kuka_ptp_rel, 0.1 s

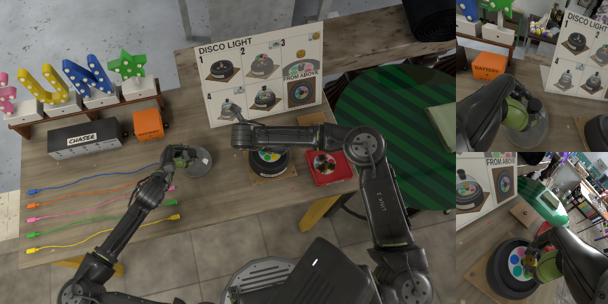R joints 107 4 -110 78 91 -107 148, 506 -59 99, 2 0 -100, 18 -98 0, 15, tips 14 29 124, 24 58 125, 6 61 125, -10 43 56, -22 42 51. L joints 65 67 -73 112 55 -30 93, 543 193 94, 22 -76 -61, -96 -28 0, 10, tips 15 -29 124, 15 -63 126, 6 -45 63, -10 -43 56, -22 -42 51. Torso joints 372. Base. Camera 81 135 1084, 41 -5 -91, -21 -98 -4

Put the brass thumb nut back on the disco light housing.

R: PTP_REL {A1 -1.58, A2 -1.62, A3 0.24, A4 -6.45, A5 4.03, A6 -3.25, A7 6.20}
R: GRIP(0.8)
L: GRIP(0.0)
